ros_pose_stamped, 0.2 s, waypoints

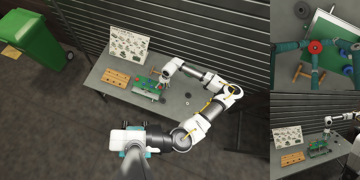R 444 -216 171, -2 0 -100, 43 90 0, 25, tips 0 -19 199, 17 10 199, -17 9 199. Base. Camera 34 -9 1149, 36 2 -93, 3 -100 -1
pose: {position: {x: 0.4435, y: -0.2158, z: 0.1713}, orientation: {x: -0.221, y: -0.975, z: -0.001, w: 0.008}}
gripper: {position: 0.0251}
thumb: {thumb_x: 0.0000, thumb_y: -0.0187, thumb_z: 0.1988}
index: {index_x: 0.0166, index_y: 0.0098, index_z: 0.1992}
middle: {middle_x: -0.0166, middle_y: 0.0091, middle_z: 0.1990}
base: {forward: 0.0000, left: 0.0000, turn_left: 0.000}

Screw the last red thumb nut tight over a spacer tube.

pose: {position: {x: 0.4415, y: -0.2138, z: 0.1713}, orientation: {x: 0.088, y: -0.996, z: 0.002, w: -0.002}}
gripper: {position: 0.0366}
thumb: {thumb_x: 0.0000, thumb_y: -0.0263, thumb_z: 0.1991}
index: {index_x: 0.0221, index_y: 0.0126, index_z: 0.1993}
middle: {middle_x: -0.0232, middle_y: 0.0133, middle_z: 0.1987}
base: {forward: -0.0001, left: 0.0009, turn_left: 0.000}
